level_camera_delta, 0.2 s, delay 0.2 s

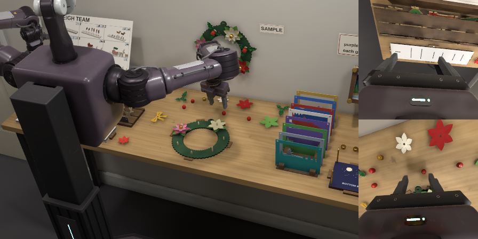R 35 1184 1649, 10 98 15, 83 0 -56, 55. L -699 1032 1759, 0 100 0, 92 0 -39, 110. Base. Camera 1242, -7 60 80, 99 11 0

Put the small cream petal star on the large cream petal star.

R511511573513521490500 L500501500 B500500500
